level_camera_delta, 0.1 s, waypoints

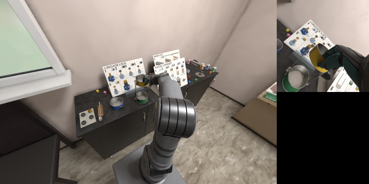R 49 425 564, -19 93 31, -41 -36 84, 0, tips 13 34 105, 18 46 105, 5 44 103. Base. Head -30 42. Camera 654, 0 67 74, 100 0 0

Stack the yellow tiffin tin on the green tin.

R500520500500500500500t500514495i499492497m500493496 B500500500 E501499
